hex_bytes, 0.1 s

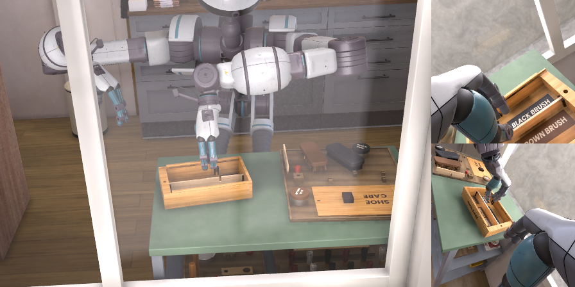R -368 796 1732, 1 100 0, 72 0 -69, 119, tips 21 -14 152, 30 130 154, 6 130 155. L -60 902 1583, 1 100 -3, -10 3 99, 20, tips 21 -38 153, 30 -78 155, 6 -78 154. Camera 1002, -2 47 88, 100 4 0

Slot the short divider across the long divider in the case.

7FB80280580080080000080080080080080080080080080077C82F7EC8008118D6D13800800800800800800800800800
